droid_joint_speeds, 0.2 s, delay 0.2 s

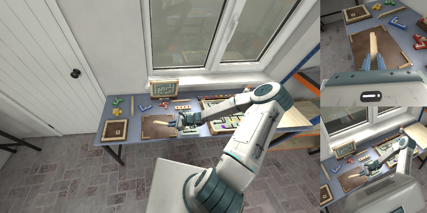R joints 31 65 38 123 71 19 10, 448 198 76, 3 79 -61, 100 -3 1, 17. Torso joints 570. Base. Camera -2 167 826, 62 14 -78, 22 -98 0

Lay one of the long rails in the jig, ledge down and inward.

[-0.39, 0.07, -0.16, -0.07, -0.35, 0.15, 0.08, 1.00, 0.000, 0.000, 0.000, 0.00]
